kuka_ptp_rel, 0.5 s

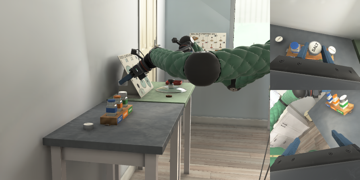R joints 49 39 -36 120 -76 73 -4, 650 -46 1006, -9 87 -49, 91 -13 -39, 110. L joints 83 62 -85 120 -144 69 73, 828 320 943, 81 8 -59, 10 -100 0, 44. Torso joints 547. Camera 112 1831 1188, 39 -90 -17, -92 -40 -1

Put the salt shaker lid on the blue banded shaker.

R: PTP_REL {A1 -0.13, A2 0.02, A3 0.03, A4 -0.17, A5 0.07, A6 0.01, A7 -0.24}
L: PTP_REL {A1 -3.55, A2 7.77, A3 -0.89, A4 -0.39, A5 -1.66, A6 -8.55, A7 -2.39}
L: GRIP(34.0)
